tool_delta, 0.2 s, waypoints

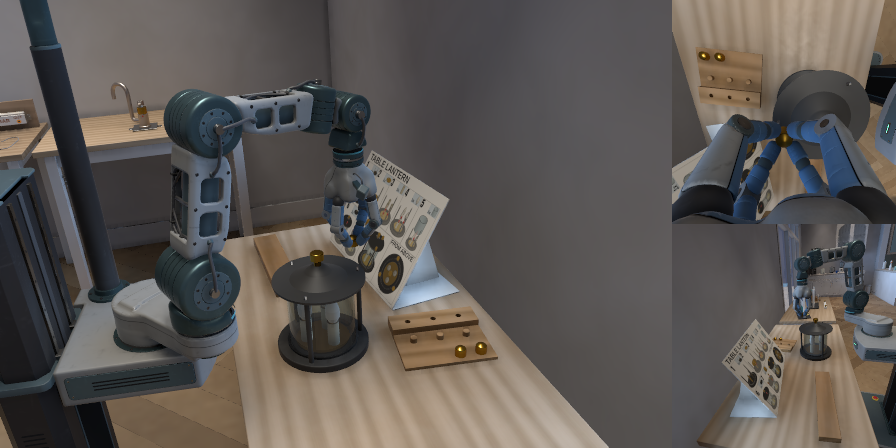R 7 521 1038, 1 100 0, -85 1 52, 19, tips 0 -19 157, 19 0 156, 0 19 156, -19 0 157. Base. Camera 785, -2 43 90, 100 5 0

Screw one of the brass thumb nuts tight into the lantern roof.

R508557486499501458485t500508496i488500494m500487494r513500494
